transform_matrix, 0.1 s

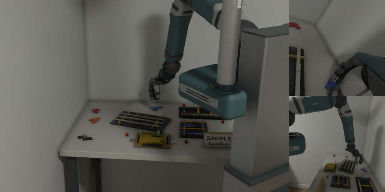R 632 -49 78, 7 0 -100, 99 -12 7, 16, tips 15 31 125, 21 63 126, 4 62 126. Camera -823 924 768, 79 -50 -36, -53 -85 0
matrix: 0.120 0.990 0.068 0.632 0.993 -0.120 -0.001 -0.049 0.008 0.068 -0.998 0.078; gripper: 0.016; thumb: 0.015 0.031 0.125; index: 0.021 0.063 0.126; middle: 0.004 0.062 0.126

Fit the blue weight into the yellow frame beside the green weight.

matrix: 0.138 0.982 -0.125 0.665 0.990 -0.137 0.018 -0.072 0.001 -0.127 -0.992 0.063; thumb: 0.015 0.032 0.125
